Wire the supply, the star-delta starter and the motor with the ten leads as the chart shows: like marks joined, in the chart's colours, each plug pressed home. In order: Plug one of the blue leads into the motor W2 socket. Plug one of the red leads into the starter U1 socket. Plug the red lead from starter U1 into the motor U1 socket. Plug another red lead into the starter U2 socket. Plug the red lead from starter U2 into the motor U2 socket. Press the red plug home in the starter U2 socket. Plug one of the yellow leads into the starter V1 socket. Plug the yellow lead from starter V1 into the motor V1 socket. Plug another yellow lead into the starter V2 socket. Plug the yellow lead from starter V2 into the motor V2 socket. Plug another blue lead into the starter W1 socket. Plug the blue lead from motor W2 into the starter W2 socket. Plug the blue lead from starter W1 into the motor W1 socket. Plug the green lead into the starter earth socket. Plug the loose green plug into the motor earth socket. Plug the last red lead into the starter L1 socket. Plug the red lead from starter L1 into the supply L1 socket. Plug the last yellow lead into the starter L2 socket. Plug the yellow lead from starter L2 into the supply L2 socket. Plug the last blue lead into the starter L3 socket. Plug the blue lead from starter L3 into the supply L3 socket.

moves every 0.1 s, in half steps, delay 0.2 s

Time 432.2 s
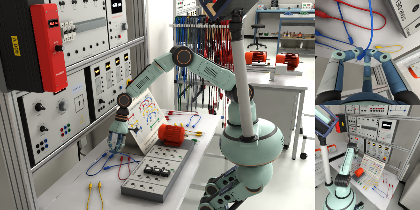C521 R444690595476592468485464408005t500480646i505500646m495502647e527584637

R523462513477562501500
R526464516477562501500
R530468519477562501500
R534470520477562501500
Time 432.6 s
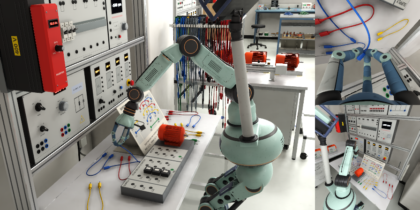C521 R448680598458585467442447438005t500480646i505500646m495502647e539570641

R537472522474562503500
R541476525471564506500
R543482530467564507500
R545486530465562506500i476489482
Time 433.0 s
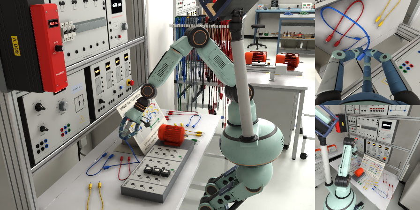C521 R455673603443578475424438482005t500480646i505500646m495502647e549562643

R546488528462560508500
R547492531462562509500
R547496531461562511500
R550498529461562511500
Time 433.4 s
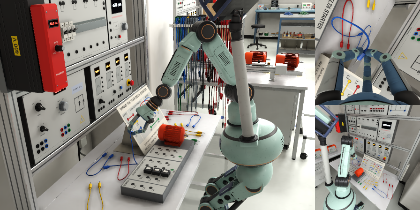C521 R465670610429569485431436535005t500480646i505500646m495502647e556557644

R550504529465564513500
R552510528468566516500
R552516528472566517500
R552524528475566520500
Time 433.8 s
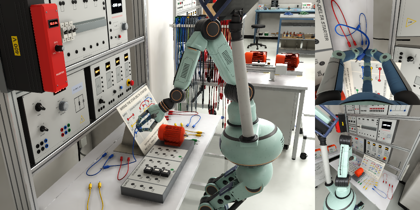C521 R474669616421561500459446574005t500480646i505500646m495502647e559556642

R553532526482566526500
R553542524489566530500
R554552522495562538500
R552558522500554548500
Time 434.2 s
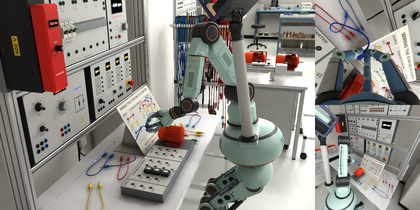C521 R487675625420549534515462591005t500480646i505500646m495502647e551564626

R544568519503542553500
R537576517504528551500
R522568509503514532500
R508552502
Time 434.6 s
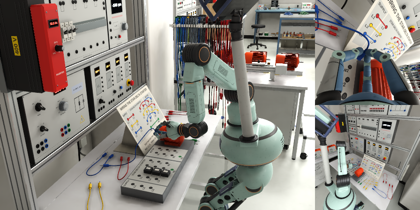C521 R497687631424522561557477579005t500480646i505500646m495502647e537592602

R501530502501502502500
R499512502500502500500
hold
hold
